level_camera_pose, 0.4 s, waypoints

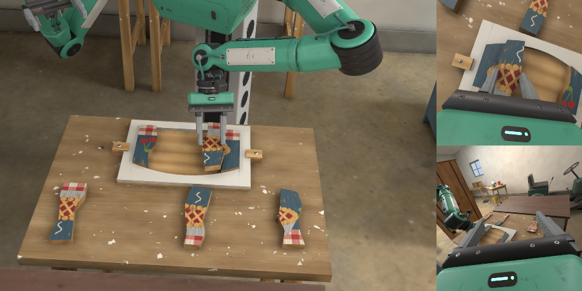R -360 712 1281, 49 7 -87, -87 5 -49, 110. L 20 960 1133, 5 85 -52, -99 0 -10, 46. Camera 1016, 3 65 76, 100 -4 0
R410678570549507413413505451110 L505740533505585448401500490046

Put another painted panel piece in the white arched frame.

L505743533506585448401500490038
